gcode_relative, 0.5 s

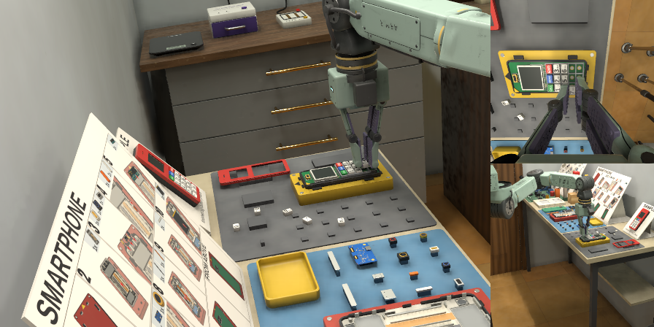R 629 -54 821, 0 0 -100, -100 -7 0, 9. Base. Camera 801 934 1259, 2 -92 -39, -99 4 -14

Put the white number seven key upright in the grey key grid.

G91 G1 X0.0 Y-0.1 Z-6.3 A-0.2 B-0.1 C-0.8 S8.6
